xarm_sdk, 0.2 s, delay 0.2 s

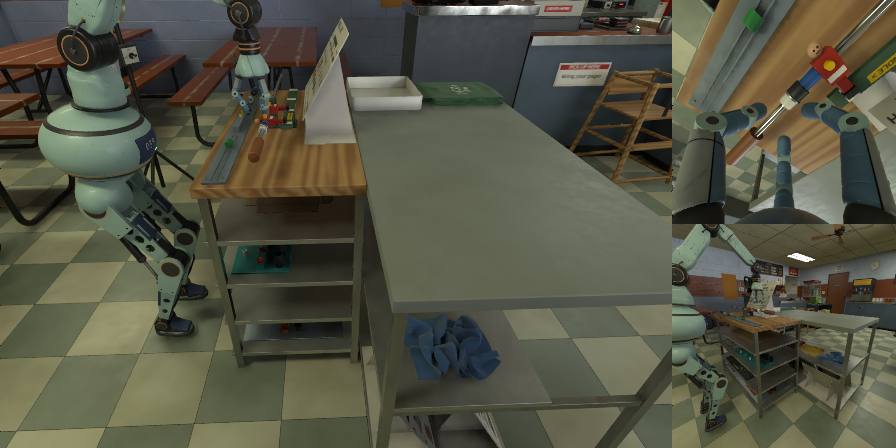R 464 -91 981, 0 1 -100, 98 20 0, 46, tips 0 -31 147, 27 16 147, -27 16 147. Base. Camera 664 -1248 1332, 3 83 -56, 100 -4 0
arm.set_servo_cartesian([464.4, -91.0, 980.5, 179.9, -0.4, 101.7])
arm.set_gripper_position(274)
arm.move_thumb(0.0, -30.9, 146.6)
arm.move_index(26.6, 15.5, 146.6)
arm.move_middle(-26.9, 15.5, 146.8)
base.move(0.0, 0.0, 0.0)

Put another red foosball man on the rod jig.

arm.set_servo_cartesian([464.4, -90.7, 980.6, 179.9, -0.3, 101.7])
arm.set_gripper_position(276)
arm.move_thumb(0.0, -30.6, 146.2)
arm.move_index(26.9, 15.8, 146.7)
arm.move_middle(-26.5, 15.9, 146.9)
base.move(0.9, 39.5, 0.0)
